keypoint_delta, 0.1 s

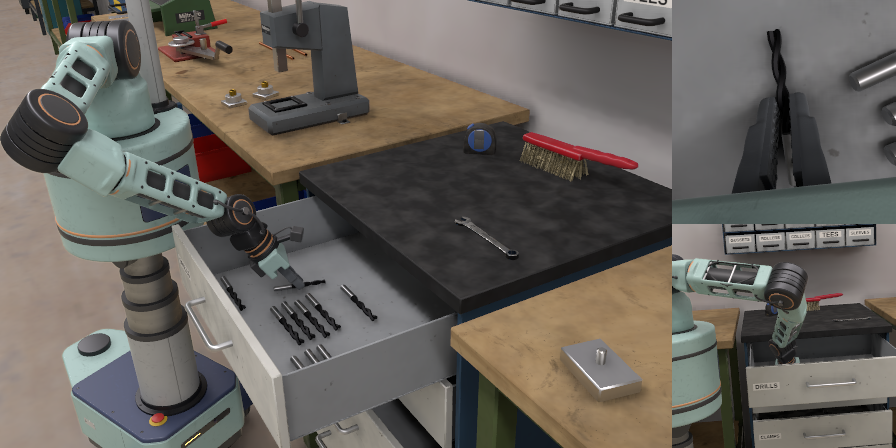R -117 776 1239, 55 83 11, 20 0 -98, 9. Camera 773, -3 45 89, 100 6 0

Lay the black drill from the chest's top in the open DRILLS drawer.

R499500500498501511502501491
